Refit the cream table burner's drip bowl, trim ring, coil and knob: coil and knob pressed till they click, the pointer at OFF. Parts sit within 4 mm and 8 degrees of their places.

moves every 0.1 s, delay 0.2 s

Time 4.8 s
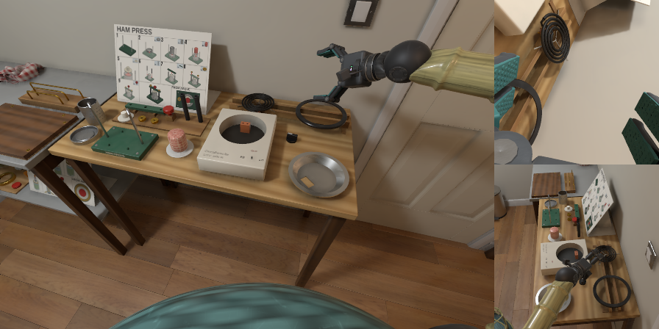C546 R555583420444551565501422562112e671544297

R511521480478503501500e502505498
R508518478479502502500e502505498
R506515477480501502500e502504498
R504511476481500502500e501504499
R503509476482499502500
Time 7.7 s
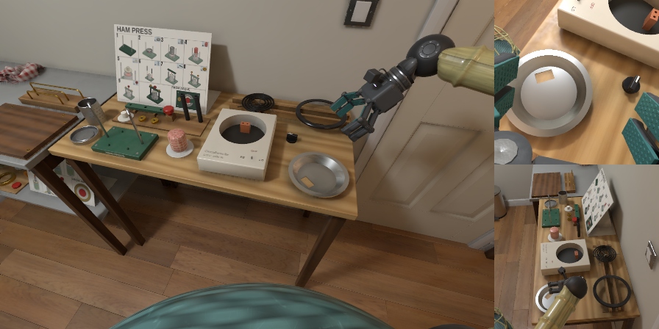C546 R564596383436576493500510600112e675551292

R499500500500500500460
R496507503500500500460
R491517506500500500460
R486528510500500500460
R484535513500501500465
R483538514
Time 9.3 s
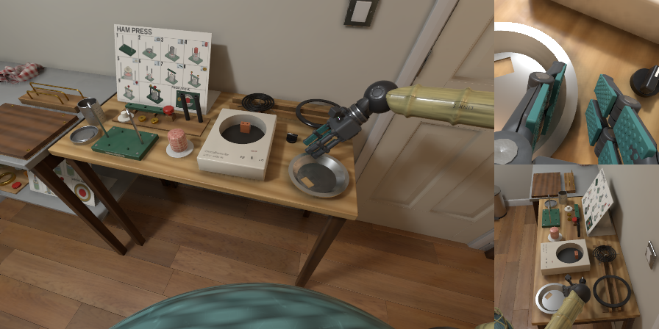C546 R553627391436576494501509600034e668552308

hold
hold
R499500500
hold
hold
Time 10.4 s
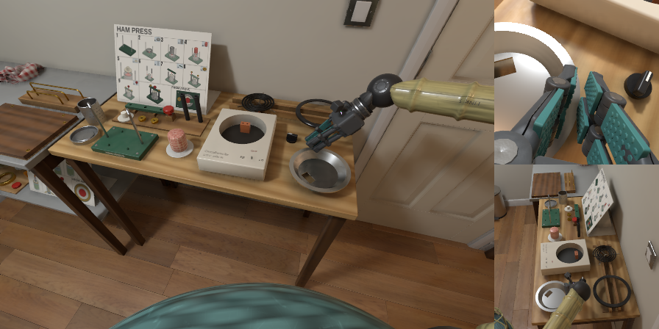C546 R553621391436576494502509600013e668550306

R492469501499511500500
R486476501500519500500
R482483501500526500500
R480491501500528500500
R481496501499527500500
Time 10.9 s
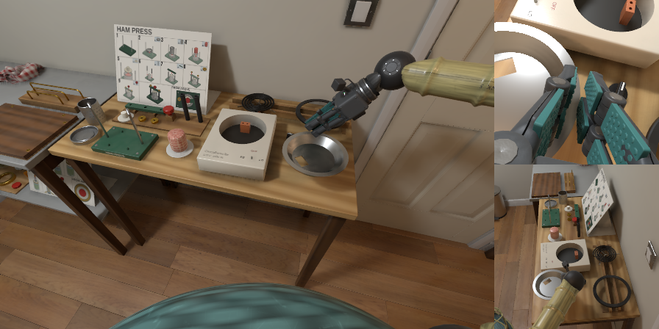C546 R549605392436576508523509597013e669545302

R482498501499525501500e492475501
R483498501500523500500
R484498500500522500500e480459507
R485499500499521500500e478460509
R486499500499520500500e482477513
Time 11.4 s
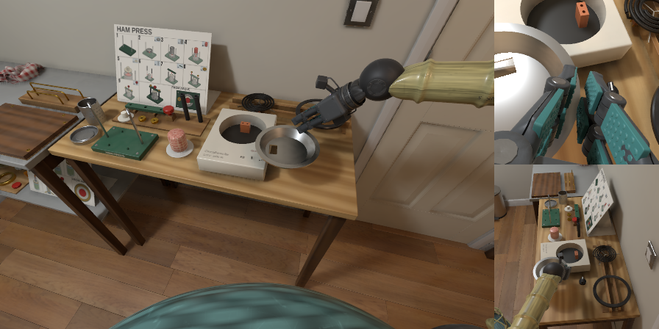C546 R540603392447576537565509575013e665532302

R487500500499521499500e485490518
R486500501500523500500e481489522
R484499501500524500500e474484526
R481498500499526500500
R481498501499529500500
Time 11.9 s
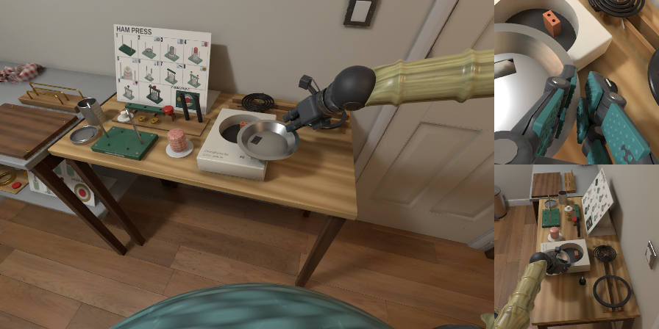C546 R532603393466576555590509543013e655520309

R481499501500530500500
R480499501500529500500
R480499500499530500500
R480499500499530500500
R480499500499530499500
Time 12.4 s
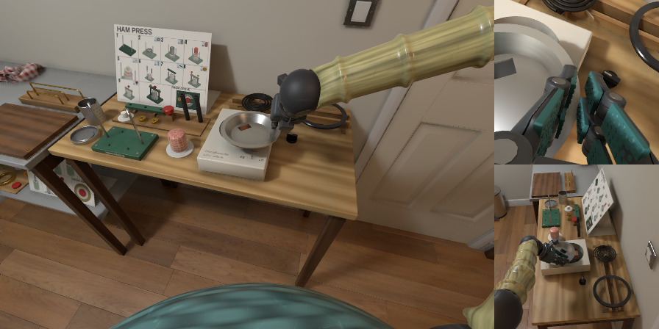C546 R522602393498576565599510491013e631507327

R481498500500530499500
R481499499500530500500
R482501499499527500500e450498521
R487507500499518500500
R494512500500509500500
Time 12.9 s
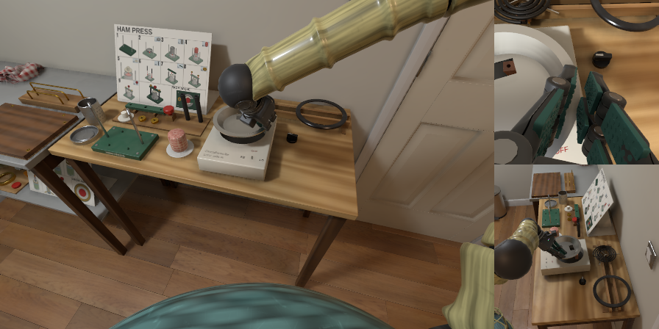C546 R512601393533576556579509440013e598497341

R499509499
hold
hold
R500500500500500501500
R501500501
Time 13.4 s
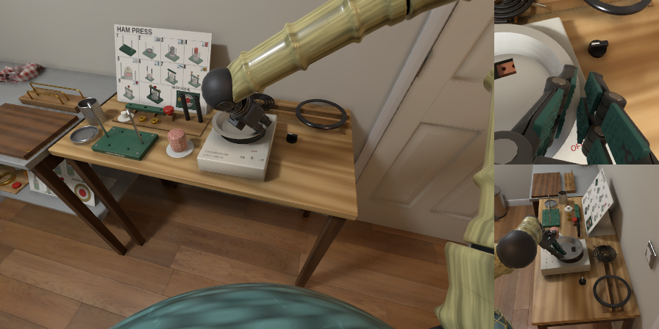C546 R509605393540576551571509430013e588499346

R503505505
R505509508
R505512507
R503510504
R501508502501500500500
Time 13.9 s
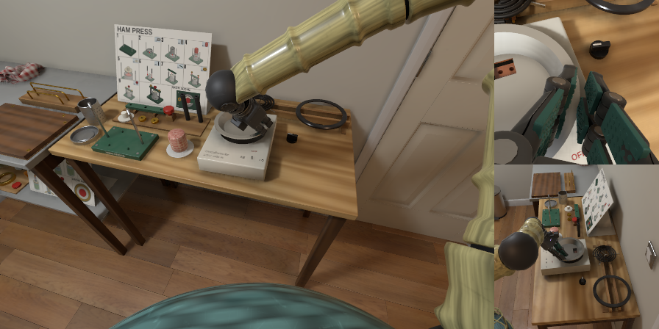C546 R511608395540577550571509430013e589500346

R500508500
R499509500
R500509500
R500505500
hold
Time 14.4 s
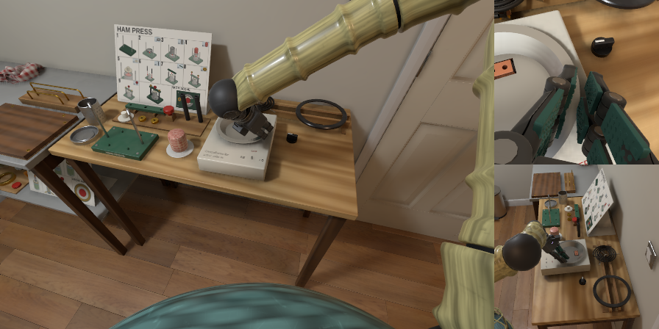C546 R511613396540576551571509430013e588503349

hold
R500500499500500500521
hold
hold
hold
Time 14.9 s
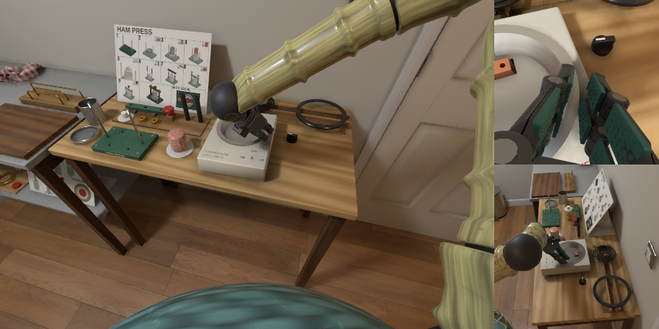C546 R512614396540576551571509430027e588504349

R499498500
R499489500
R501480501
R507475506500495499500
R515477513501489499500
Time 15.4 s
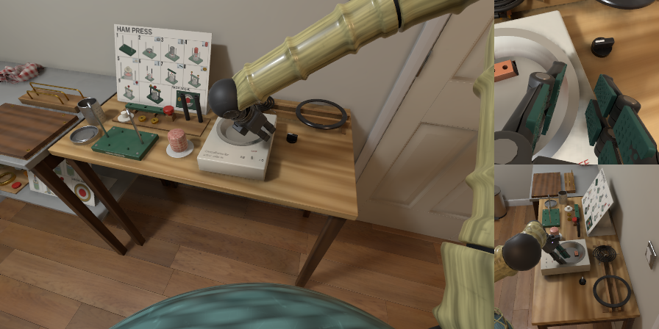C546 R512611396540576551571509430034e588503348

R526487522501482498500
R534498529502476497500
R538502533502473497500
R538503533502473497500
R537503532502472497500
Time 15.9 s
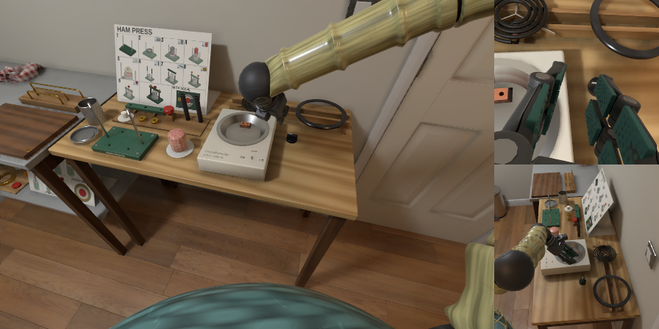C546 R524604408526574562589507455034e605501340

R537503532503472497500
R536502530503474498500
R533502528502476498500
R526501522502481498500
R518500516502486499500
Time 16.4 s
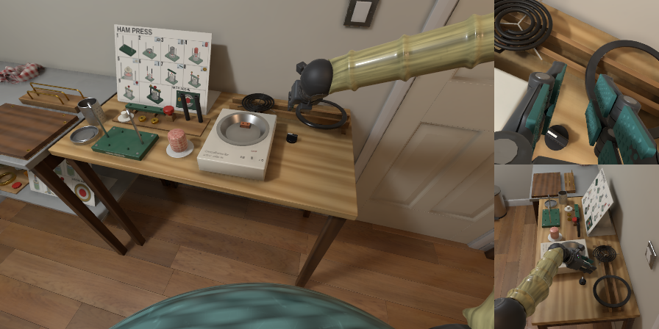C546 R543606425497571570600502502034e635512328

R508500508501493499500
R502500502
R499500500500500500500
hold
R500501501
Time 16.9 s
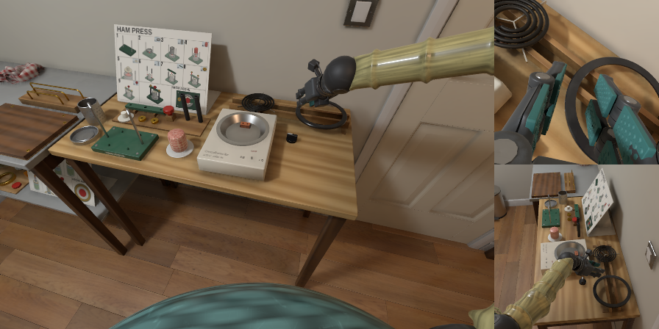C546 R550606431487571570598500519034e643516322

R499506507
R497512515
R496517521
R496520521
R498519515
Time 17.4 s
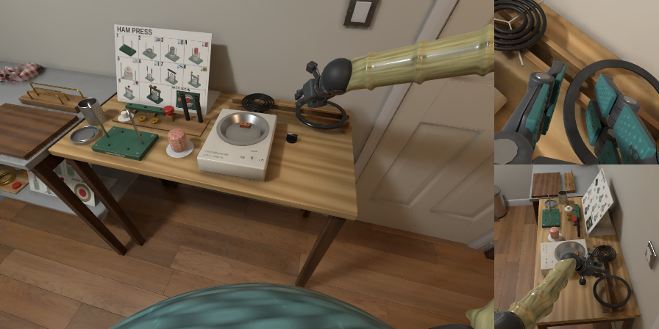C546 R549610435486571569598500519034e642517325

R499517507
R499516502
R500514500
R500509500
hold
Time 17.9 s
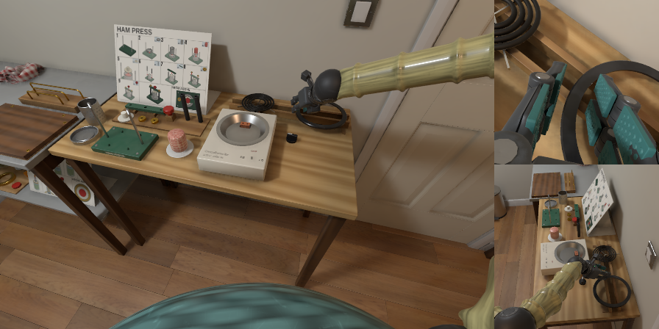C546 R548620441486571569598500519034e637522332

hold
hold
R499499499500500500466
hold
hold
R500500500
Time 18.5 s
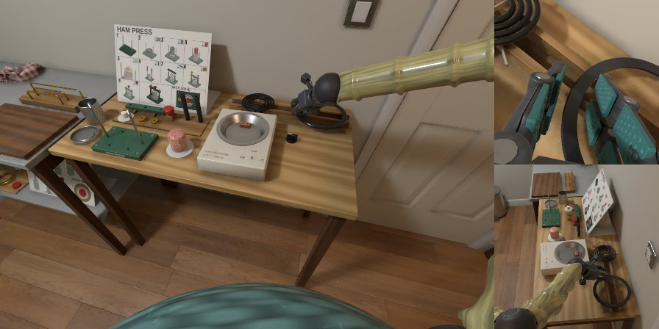C546 R548622441486571570598500519033e638524332

hold
hold
R499497500
R499488500
R498478499
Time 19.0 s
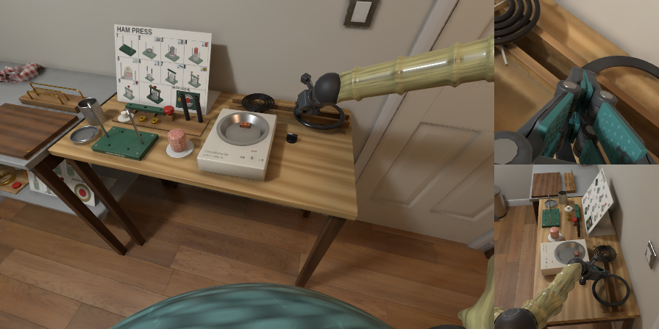C546 R548622441486571570598500519000e638524332

R493469495500499500500
R485467490500497500500
R472477482500495500500
R461489476500494500500
R456495473500493499500
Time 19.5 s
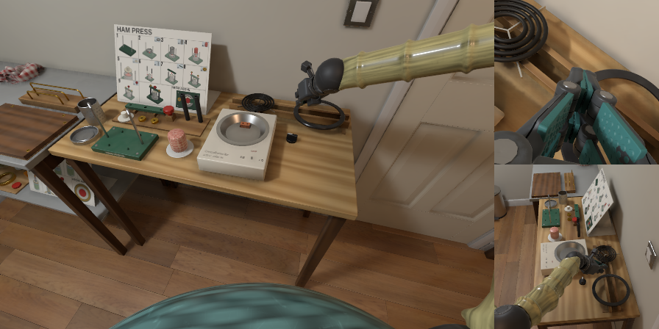C546 R545610439485570569598501521000e637517329

R455496472499492500500
R455496471499492500500
R454496471500492500500
R455497472500492500500
R455496472500492500500
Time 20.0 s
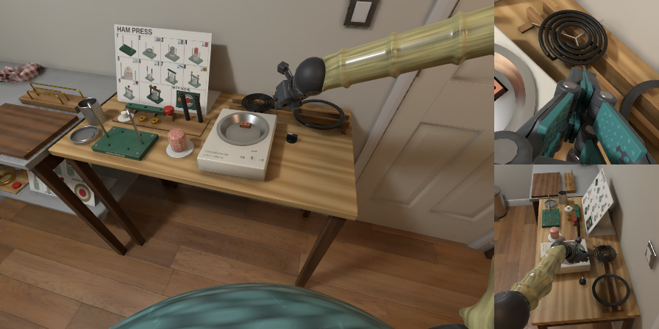C546 R523606424476571566594500533000e630511331

R455496472500492501500
R455496472500492501500
R455497471499492500500
R455497472499492500500
R456497473500492500500
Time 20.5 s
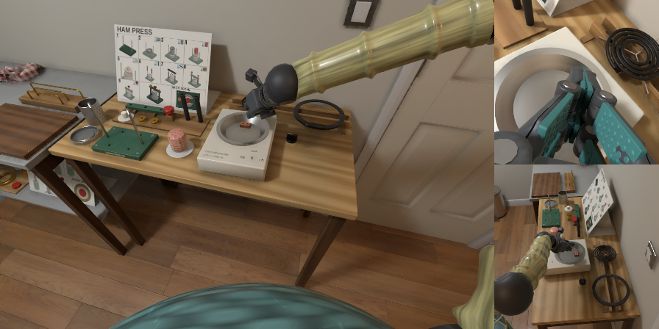C546 R499604408467570563589500546000e618507337

R462499476500493500500
R476506485
R490512493500498501500
R498509498
hold
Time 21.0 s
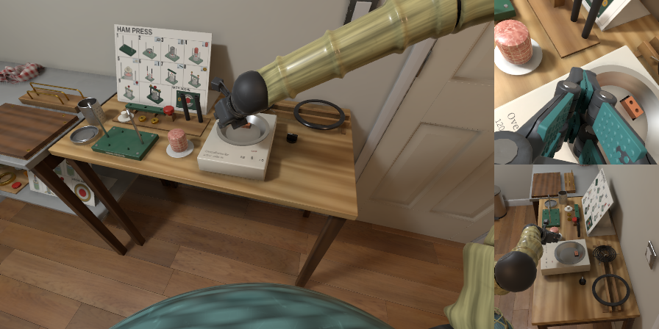C546 R479604395460571558583500556000e605503342

hold
R499500500
hold
hold
R500500500
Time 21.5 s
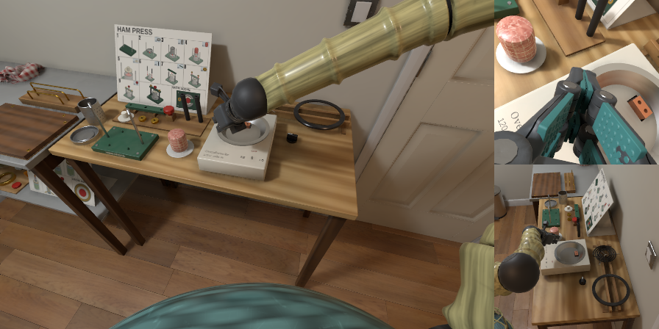C546 R478606395459571558582501557000e605506344

R500500500
hold
hold
hold
R500490500500500500534
R503481501
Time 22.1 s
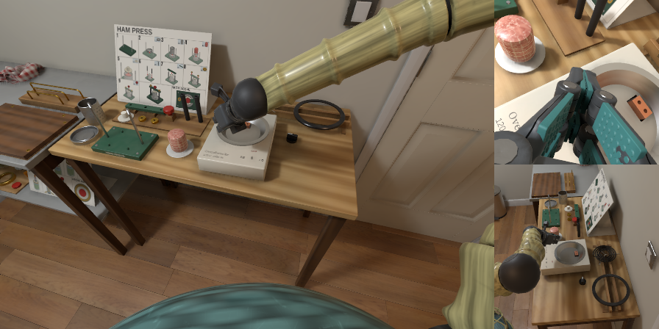C546 R478606395459571558582501557000e605506344

R515482506500502500500
R528490513500505500500
R539498520500507500500
R544503522500507500500
R545504522500508499500
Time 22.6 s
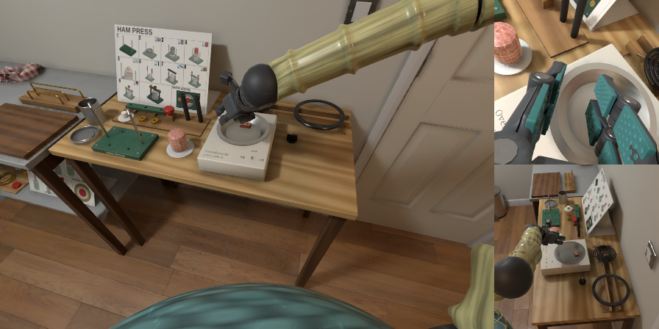C546 R487600399462570560585501553034e610502338

R546505523500508499500
R546505523500508500500
R545505522500508500500
R545505522500509499500
R545504522500509499500
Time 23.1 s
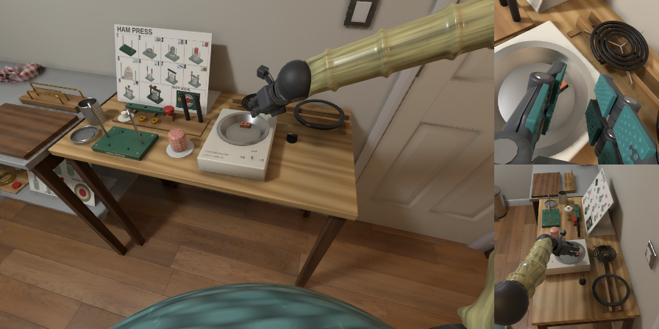C546 R511602412470571564591501541034e626507332

R545504522500508500500
R546504522500508500500
R544504521501508500500
R540504520501507499500
R530503515500506499500
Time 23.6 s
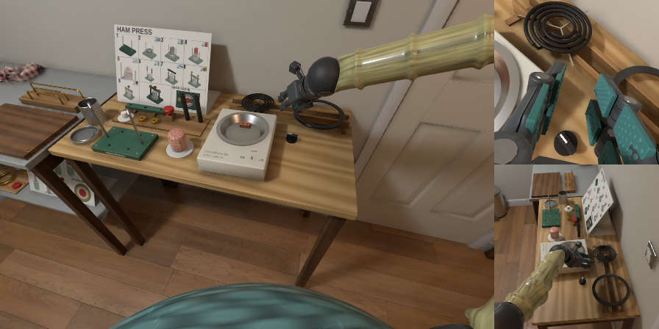C546 R536605424481571568596501527034e637512325

R521502510500504500500
R510500505500502500500
R503500501
hold
hold
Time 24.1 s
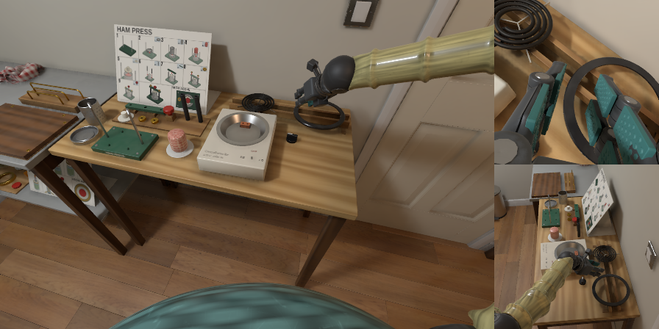C546 R548606431486571569598501520034e643516322

hold
hold
R498499499
hold
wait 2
R498506507
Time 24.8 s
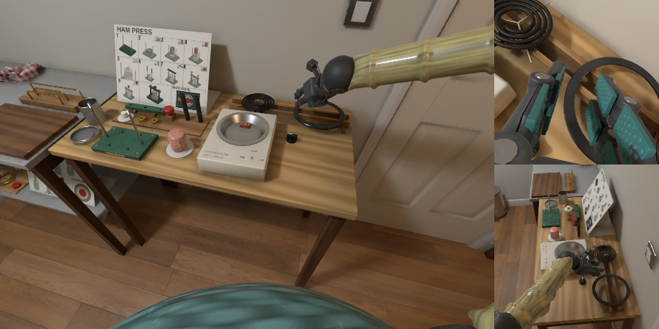C546 R548606430486571569598500519034e643515322

R496513515
R495520522
R496522522
R498520515
R499518507
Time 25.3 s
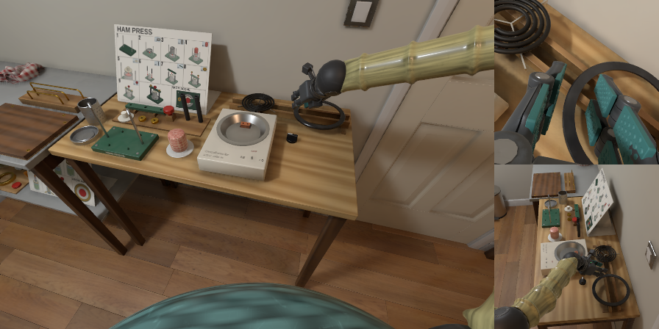C546 R547613437486571569598500519034e639517327

R499517502
R500515501
R500509500
hold
hold
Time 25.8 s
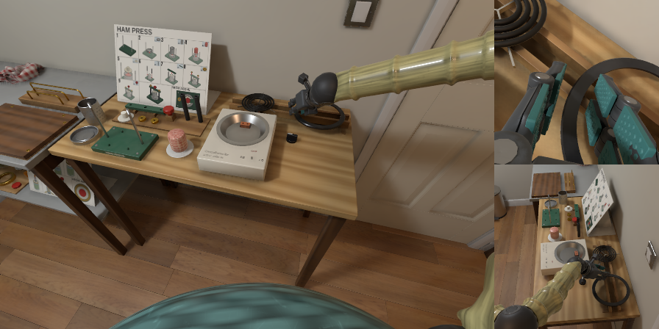C546 R546622440486571569598500520034e636523333

hold
R500500500500501500466
hold
hold
hold
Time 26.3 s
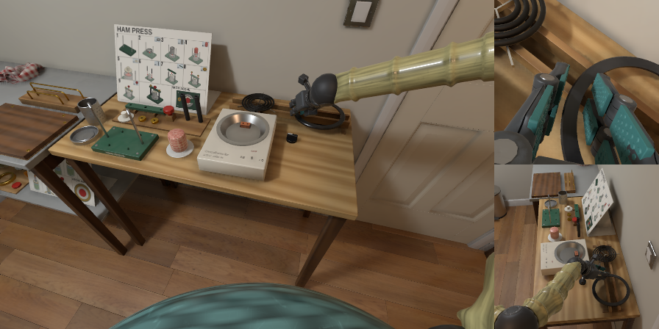C546 R546622440486571569598500519018e636523334

R499498500
R499489500
R498478499
R494468495500499499500
R487466491500497499500
